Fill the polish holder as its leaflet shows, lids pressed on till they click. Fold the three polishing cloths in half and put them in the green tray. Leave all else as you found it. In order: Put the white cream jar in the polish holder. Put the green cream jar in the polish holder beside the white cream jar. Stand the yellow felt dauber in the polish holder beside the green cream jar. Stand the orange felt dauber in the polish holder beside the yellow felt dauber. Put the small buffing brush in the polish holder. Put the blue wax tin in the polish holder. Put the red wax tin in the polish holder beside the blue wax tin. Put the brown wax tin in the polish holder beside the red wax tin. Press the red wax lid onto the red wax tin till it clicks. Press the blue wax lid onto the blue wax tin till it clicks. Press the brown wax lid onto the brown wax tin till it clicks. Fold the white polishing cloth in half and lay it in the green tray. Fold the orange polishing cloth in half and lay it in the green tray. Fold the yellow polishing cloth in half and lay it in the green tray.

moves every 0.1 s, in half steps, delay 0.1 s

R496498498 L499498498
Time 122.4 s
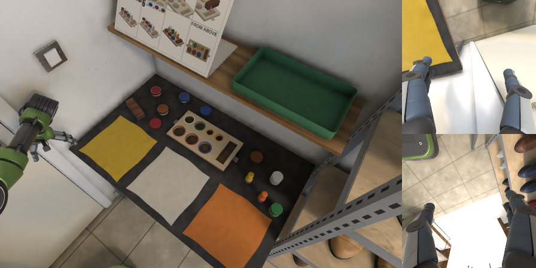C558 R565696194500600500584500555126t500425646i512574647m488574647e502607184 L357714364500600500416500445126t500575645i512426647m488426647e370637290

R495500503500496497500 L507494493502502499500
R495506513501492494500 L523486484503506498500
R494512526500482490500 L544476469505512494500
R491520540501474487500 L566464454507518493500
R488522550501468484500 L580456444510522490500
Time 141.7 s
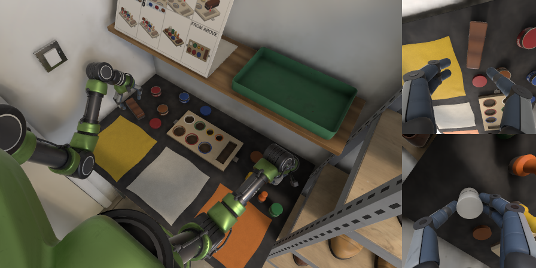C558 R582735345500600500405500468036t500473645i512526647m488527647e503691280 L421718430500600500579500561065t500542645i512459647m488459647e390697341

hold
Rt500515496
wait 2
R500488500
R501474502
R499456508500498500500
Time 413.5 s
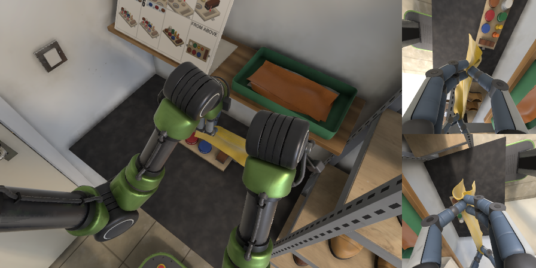C558 R545627313505600508431509428000t500487643i512499644m488500645e518636239 L510627339506600508547490588000t500505646i512491646m488493647e451638286

R559400539504504495500 L556398542
R559400539505504497500 L557400543503500498500
R561402543500504500500 L559404547500500500500
R566408549495504503500 L561410553497502502500
R569426561490502507500 L567426565490502507500
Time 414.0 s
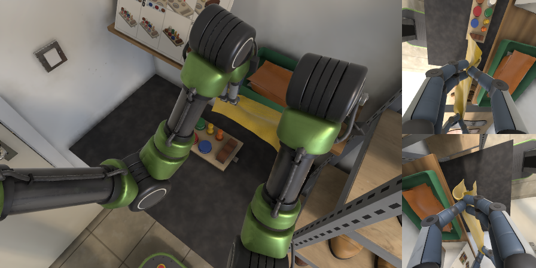C558 R557607322507599510430512430000t500487643i512499644m488500645e527625257 L522607348507599510548488587000t500505646i512491646m488493647e470625299

R574446575487502509500 L569446579487502509500
R575470587482502513500 L573470591480502514500
R574490592477502516500 L569488596478502518500
R563500583478502518500 L559500585478502518500
R548504566481502515500 L545504568480502514500
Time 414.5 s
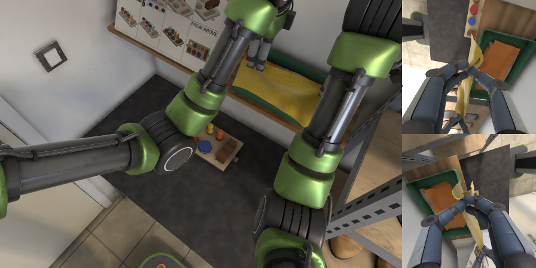C558 R572596337500600499428499430000t500487643i512499644m488500645e538605272 L537597363500600499549501587000t500505646i512491646m488493647e483605313

R529504538 L526504541
R513502515495500503500
hold
hold
L496500501
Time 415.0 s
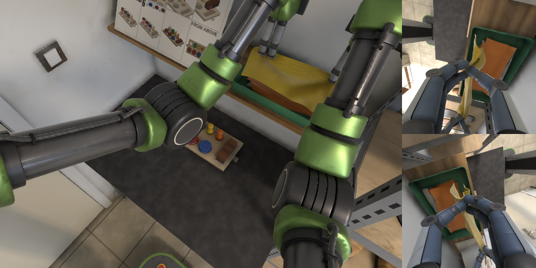C558 R578597346493599490429488431000t500487643i512499644m488500645e543595278 L543597372493599490550512586000t500505646i512491646m488493647e486595319

hold
hold
hold
R499502498
hold
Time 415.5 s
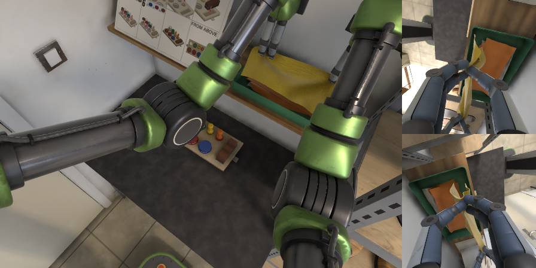C558 R578597346493599490429488431000t500487643i512499644m488500645e543594278 L543597372494599490550512586000t500505646i512491646m488493647e486595319

hold
hold
hold
hold
hold
hold
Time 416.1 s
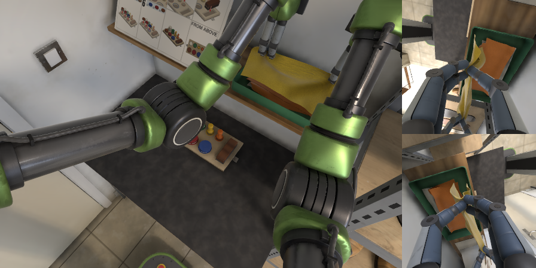C558 R578597346493599490429488431000t500487643i512499644m488500645e543594278 L543597372494599490550512586000t500505646i512491646m488493647e486595319

hold
R499510496 L496508498
R498518494 L496518498
R500532493500500500500 L498532497
R500542493 L499542496
R501548494500498500500 L502546499
R504546499 L504546502
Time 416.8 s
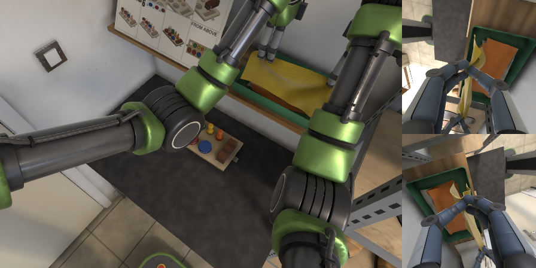C558 R578601346493599490429488431000t500487643i512499644m488500645e543597276 L543601372494599490550512586000t500505646i512491646m488493647e485597318

R508540504 L506540508
R512532511 L507532514
R513526515 L511524519
R515522519 L513520522
R515520521 L513518522
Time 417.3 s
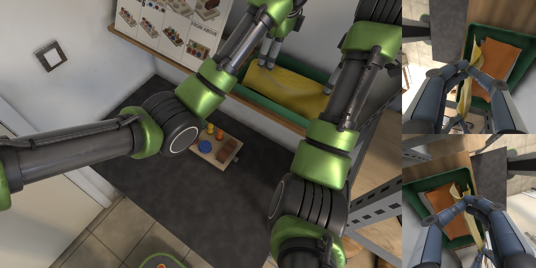C558 R580608347493599490430488430000t500487643i512499644m488500645e543599275 L545608373494599490550512586000t500505646i512491646m488493647e484599317

R515520521 L512518524
R514520520502500499500 L512520524
R514520520 L513520522
R514520520 L513520522502500499500
R514522520503500498500 L512520521503500498500
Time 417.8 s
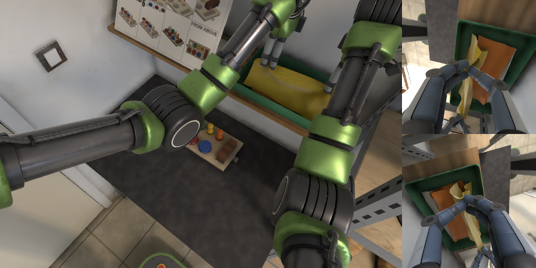C558 R584612352493599490430488430000t500487643i512499644m488500645e544597276 L548612378493599490550512586000t500505646i512491646m488493647e485596319

R514522520 L512520521
R515522519503502498500 L512522521
R515522519 L510520522503500498500
R513522518503500498500 L510520522
R511518516 L508518519
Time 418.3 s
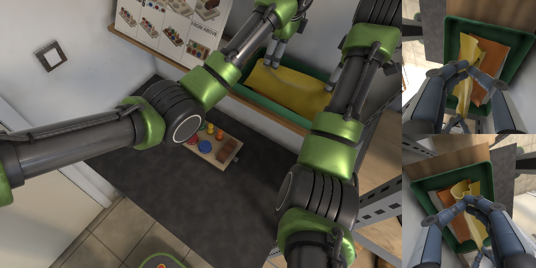C558 R587616356494599491430490430000t500487643i512499644m488500645e545595277 L552616383494599491550510586000t500505646i512491646m488493647e486594320

R509514513 L506514515
hold
R501506502
hold
hold
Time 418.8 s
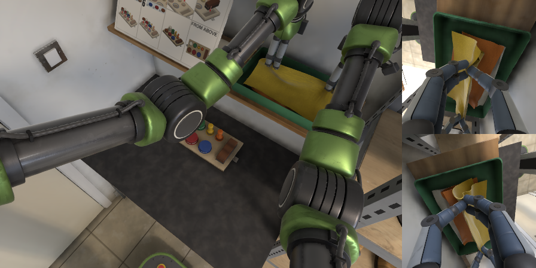C558 R589618359495600493430491429000t500487643i512499644m488500645e546593277 L554618385495600492550509586000t500505646i512491646m488493647e486592321

hold
R499508498502502499500 L498506504503498498500
R501512502505502497500 L499510506505498497500
R505518507508502494500 L503518508508500494500
R507522510510500493500 L505522511511500495500
R508526511511500492500 L505526514513500494500
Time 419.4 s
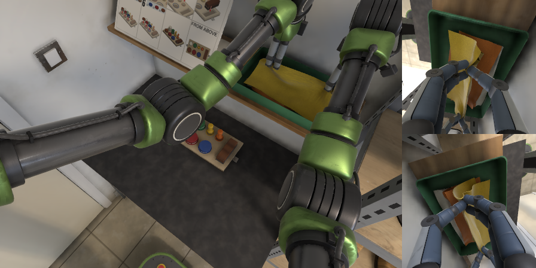C558 R590620360497600495429495429000t500487643i512499644m488500645e545594277 L555620386497600495550506586000t500505646i512491646m488493647e486593321

R508528511513500491500 L506526515513500491500
R508528511513500491500 L506526515513500491500
R508526511512500489500 L506524513513500491500
R508524511514500488500 L506522513515500490500
R508524511515502490500 L505524514515500490500
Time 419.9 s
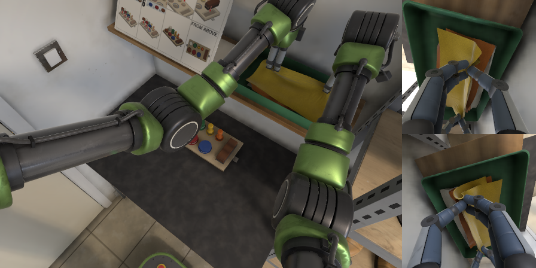C558 R592624364503600504430505429000t500487643i512499644m488500645e544599275 L557624390503600504550495586000t500505646i512491646m488493647e484598319

R508522511516502489500 L506522515515500490500
R508520511516500489500 L506520515516500489500
R508516511516500489500 L507516514516500489500
R508514511515500490500 L507512514516500489500
R509510513515500490500 L507510514515498490500
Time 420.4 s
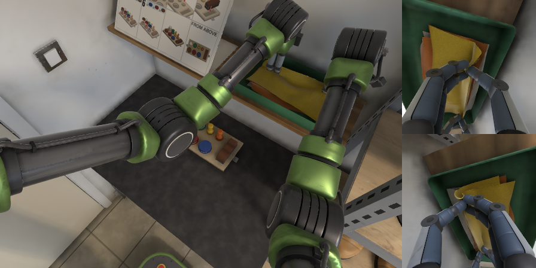C558 R595628367511598514430518430000t500487643i512499644m488500645e543604272 L559628393511598514549482585000t500505646i512491646m488493647e482603317

R509508513515500490500 L506508515515498490500
R509508513515500490500 L506506515515500490500
R509508513515500490500 L506506515515500490500
R507506510513500491500 L506506513513500491500
R506504508511500492500 L504504509510500493500
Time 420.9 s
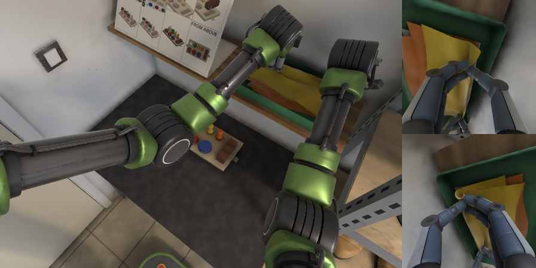C558 R597629370517596524432529433000t500487643i512498644m488500645e542607270 L562629396518595524547470583000t500505646i512491646m488493647e480607315

L502502506507500495500
L498502504
hold
hold
hold
L494502499t500483491
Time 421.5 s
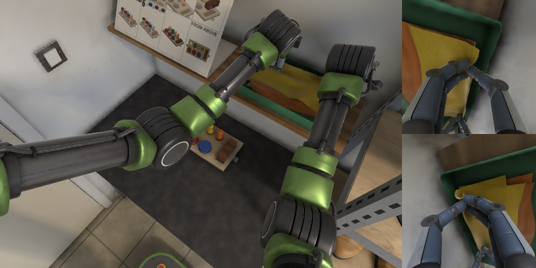C558 R598629372520594528433534434000t500487643i512498644m488500645e541609269 L563629398521594527547466582000t500505646i512491646m488493647e479608314

R497504495t500507498i500499499m500497498 L493504497t500490494i500507497m500508496
Rt500497501i500513502m500511501 Lt500506498i500496499m500495499
R495506493t500490501i500522502m500521501 L492504496t500517500i500487501m500486500
Rt500488502i500523502m500522501 Lt500519500i500485500m500484500
R492502496t500491501i500516501m500515501 L497502495t500515501i500488501
R492498496 L497498495t500507500i500495500m500494500
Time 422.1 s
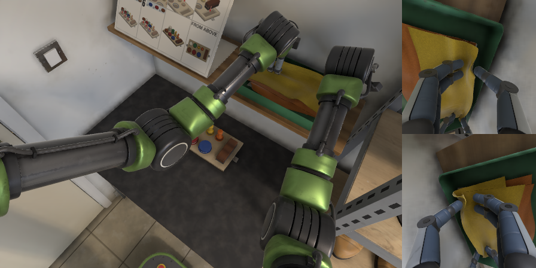C558 R598630371520594528433534434024t500478645i512519646m488519646e541610268 L562630398520594527546466582023t500520645i512480646m488481646e479609314

R494496495t500499500i500502500 L497496495t500502500
R497492495 L497492495
R498490497 L498488497
R498484497 L498484497
R498478497 L498478497
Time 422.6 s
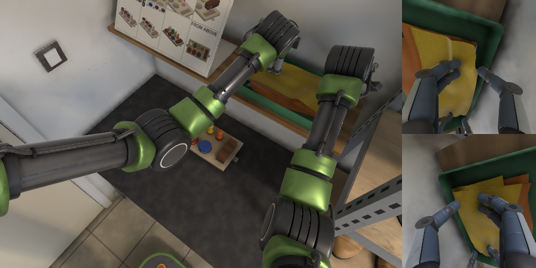C558 R597629371520594528433534434030t500476645i512523647m488523647e541610268 L562629397520594527546466582029t500524645i512478646m488477646e479609314

R496470498 L498472497
R496464498 L497464495
R495458496498502501500 L495458493
R494454492 L494454492497500502500
R492452489495500503500 L492452489495500503500
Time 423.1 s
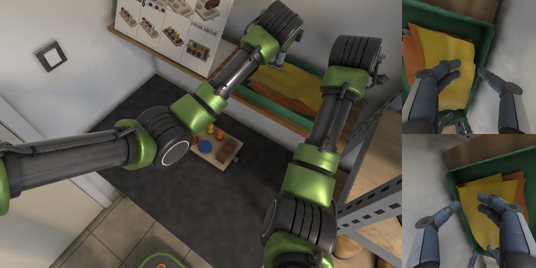C558 R597623370520594527433533434030t500476645i512523647m488523647e541608269 L562623397520594527547466582030t500524645i512477646m488477646e480607314

R490454485 L491452487495500503500
R492464489497500502500 L492464489
hold
hold
hold
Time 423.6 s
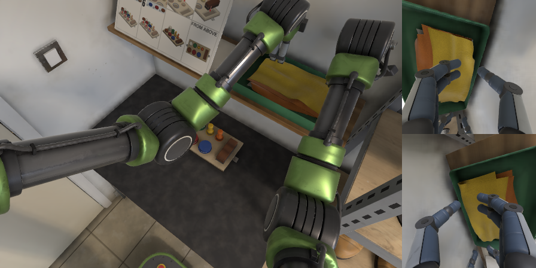C558 R596616369518595525432531433030t500476645i512523647m488523647e542606271 L560616395519595525547469583030t500524645i512477646m488477646e481605315

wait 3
L496498498
R497496495
L495498496
hold
L498498497
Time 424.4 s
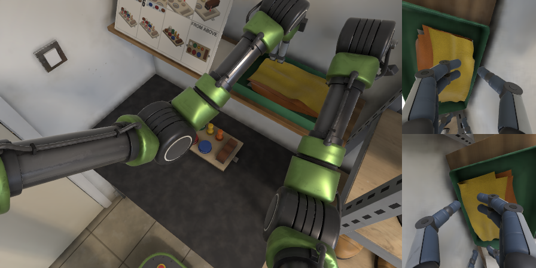C558 R596616368518595525432531433030t500476645i512523647m488523647e542606271 L560616395519595525547469583030t500524645i512477646m488477646e481605316

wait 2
R487494485498498501500t500491500i500509500m500509500 L487494485498500501500t500509500i500491500m500491500
R471490469496498501500t500483500i500517500m500517500 L471488469497498502500t500517500i500482500m500483500
R452482445492496503500t500476500i500525500m500524500 L449482448495498503500t500524500i500475500m500476500
R438476429492496503500t500474500i500527500m500527500 L434478429493498505500t500526500i500473500m500473500
R429478415492496506500t500474500i500527500m500527500 L426478418492498506500t500526500i500472500m500472500
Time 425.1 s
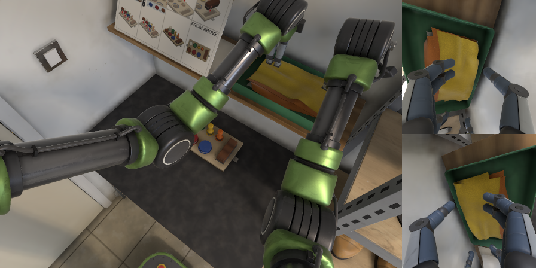C558 R592615365517596523433529432059t500461646i512537647m488537647e540608269 L557615391518596524547471583059t500539646i512463647m488463647e480608314

R426484410492496506500t500472500i500528500m500528500 L423482410492498506500t500526500i500472500m500472500
R428492407m500520499 L426490408t500517500
R429498405495498503500i500511499 L427498405493500505500t500511499i500490499
R430502403494500502500 L428502404
R430504403494500502500 L428504404495500503500m500499500
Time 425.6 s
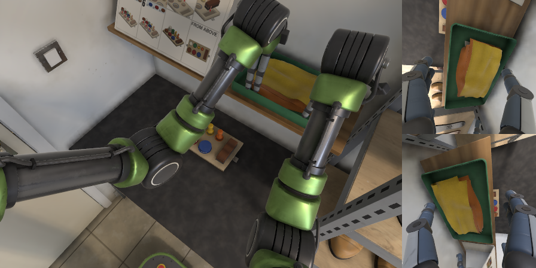C558 R578612347514597520434524429126t500425646i512574647m488573647e534618262 L542612374515597520547476585126t500573646i512427647m488427647e474618307

R430508403495500503500 L430508403495500503500
R431514404493500505500 L430514403493500505500
R432526406493500505500 L432526406493500505500
R434538409493500505500 L434538409495500506500
R439552416493500505500 L436552415495500506500
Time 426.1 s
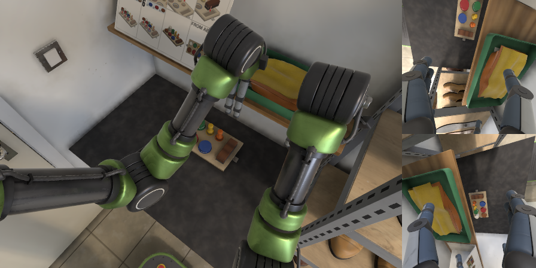C558 R564614328512598517433521429126t500424646i512574647m488574647e527628252 L528614354513598517547479586126t500575645i512426647m488426647e466628297

R442562421493500505500 L441562419493500505500
R447574427493500505500 L446574426492500506500
R452582431492500506500 L450582432492500506500
R455586436492500506500 L454586437492500506500
R455588439492500506500 L455588439492500506500
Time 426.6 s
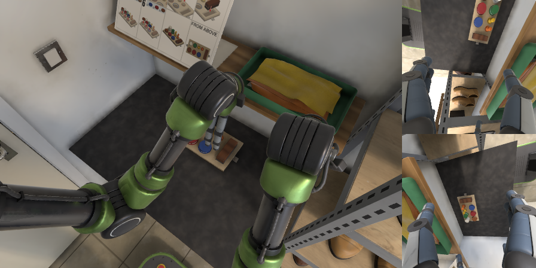C558 R552627312510599513433516428126t500424646i512574647m488574647e520638235 L516627338510599512548485586126t500575645i512426647m488426647e452638285

R458590439492500506500 L455590439492500506500
R457588442492500506500 L458588439492500506500
R463576447493500505500 L463576447493500505500
R471560459495500503500 L471560459495500503500
R482536474 L482538474
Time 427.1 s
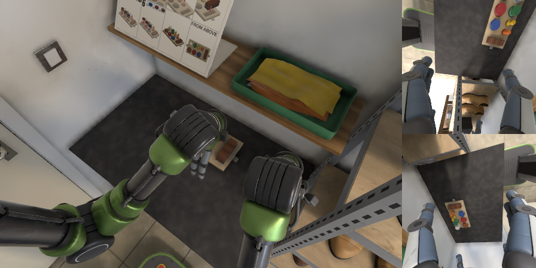C558 R544645300506600507432509427126t500424646i512574647m488574647e514644216 L507645326506600507548491587126t500575645i512426647m488426647e435644273

hold
R497506495498500501500
hold
hold
hold
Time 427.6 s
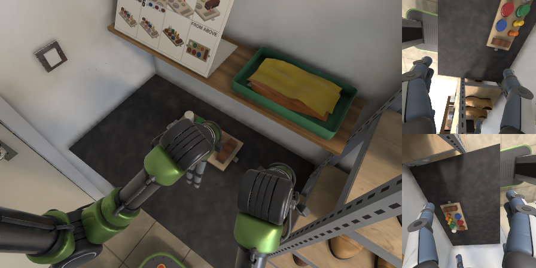C558 R542650297505600506432507427126t500424646i512574647m488574647e513644211 L505650323505600506548493587126t500575645i512426647m488426647e431644271

hold
hold
hold
hold
hold
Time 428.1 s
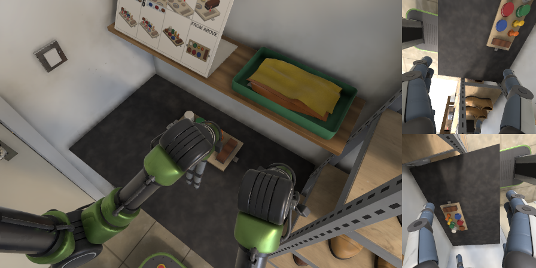C558 R541650297505600505432507427126t500424646i512574647m488574647e513644211 L505650323505600506548493587126t500575645i512426647m488426647e431644271

hold
hold
hold
hold
hold
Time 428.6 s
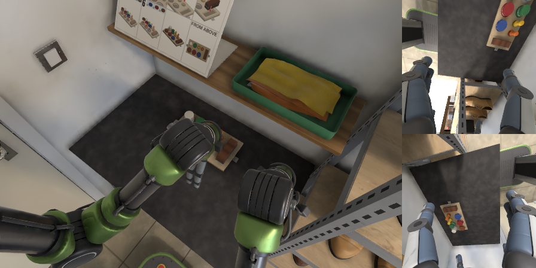C558 R541650297505600505432507427126t500424646i512574647m488574647e513644211 L505650323505600506548493587126t500575645i512426647m488426647e431644271

done
